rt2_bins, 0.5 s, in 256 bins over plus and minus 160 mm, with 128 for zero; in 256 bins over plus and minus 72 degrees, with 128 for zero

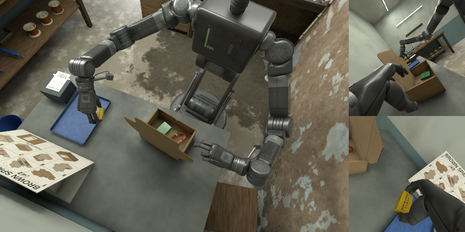R 593 -329 127, 0 0 -100, 85 53 0, 55, tips 15 12 124, 24 82 126, 7 82 125, -10 43 56, -22 42 51. L 483 167 143, 2 -57 -82, -9 82 -56, 80, tips 15 1 124, 24 -94 125, 6 -94 125, -10 -40 66, -21 -39 59. Base. Camera 724 132 900, -37 -19 -91, -53 85 4

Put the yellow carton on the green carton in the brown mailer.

0 55 170 130 128 128 176 149 128 128 128 128 128 128 128 128 128 128 128 128 128 128 128 128 128 128 128 128 128 43 128 128 128 128 128 128 128 128 128 128 128 128 128 128 128 128 128 128
